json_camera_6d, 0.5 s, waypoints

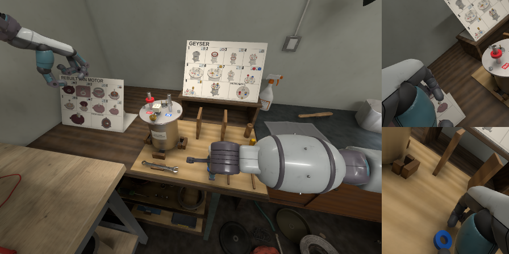R 94 181 634, -1 77 64, 19 -63 75, 27, tips 24 25 133, 25 90 135, 9 54 93. L -411 -155 504, -1 77 64, -38 59 -71, 24, tips 24 -27 133, 25 -89 135, 9 -55 93. Base. Head 11 40. Camera 575, 0 -77 -64
{"right": {"position": [0.094, 0.181, 0.634], "rotation": [-0.981, -0.129, 0.145, 0.193, -0.628, 0.754], "gripper": 0.027, "thumb": [0.024, 0.025, 0.133], "index": [0.025, 0.090, 0.135], "middle": [0.009, 0.054, 0.093]}, "left": {"position": [-0.411, -0.155, 0.504], "rotation": [0.925, 0.248, -0.287, -0.379, 0.592, -0.711], "gripper": 0.024, "thumb": [0.024, -0.027, 0.133], "index": [0.025, -0.089, 0.135], "middle": [0.009, -0.055, 0.093]}, "base": [0.000, 0.000, 0.000], "head": [0.189, 0.694]}

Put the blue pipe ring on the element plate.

{"right": {"position": [0.093, 0.193, 0.644], "rotation": [-0.981, -0.131, 0.143, 0.193, -0.636, 0.747], "gripper": 0.026, "thumb": [0.024, 0.025, 0.133], "index": [0.025, 0.090, 0.135], "middle": [0.009, 0.054, 0.093]}, "left": {"position": [-0.411, -0.155, 0.504], "rotation": [0.925, 0.249, -0.287, -0.379, 0.593, -0.711], "gripper": 0.024, "thumb": [0.025, -0.027, 0.133], "index": [0.025, -0.089, 0.135], "middle": [0.009, -0.055, 0.093]}, "base": [0.000, 0.000, 0.000], "head": [0.188, 0.694]}
